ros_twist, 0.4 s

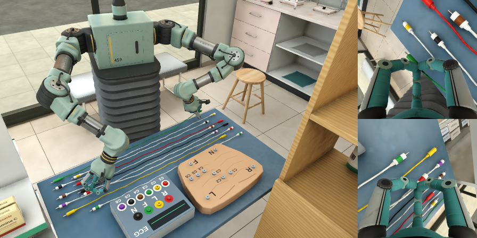R 569 -275 41, 13 -53 -84, -74 -61 27, 1, tips 0 -9 133, 6 4 130, -8 6 133. L 235 337 42, -23 49 -84, 96 -1 -27, 2, tips 0 10 132, 7 -4 129, -7 -6 132. Base. Camera 1313 -240 929, -73 32 -61, 37 93 4

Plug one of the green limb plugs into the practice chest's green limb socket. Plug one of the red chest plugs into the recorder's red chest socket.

right_twist: {linear: {x: 0.024, y: 0.074, z: 0.105}, angular: {x: 0.27, y: -0.07, z: -0.22}}
right_gripper: {position: 0.000}
right_thumb: {thumb_x: 0.000, thumb_y: 0.000, thumb_z: 0.000}
right_index: {index_x: 0.000, index_y: 0.000, index_z: 0.000}
right_middle: {middle_x: 0.000, middle_y: 0.000, middle_z: 0.000}
left_twist: {linear: {x: 0.091, y: -0.052, z: 0.090}, angular: {x: -0.14, y: -0.16, z: 0.14}}
left_gripper: {position: 0.000}
left_thumb: {thumb_x: 0.000, thumb_y: 0.000, thumb_z: 0.000}
left_index: {index_x: 0.000, index_y: 0.000, index_z: 0.000}
left_middle: {middle_x: 0.000, middle_y: 0.000, middle_z: 0.000}
cmd_vel: {linear: {x: 0.000, y: 0.000}, angular: {z: 0.000}}
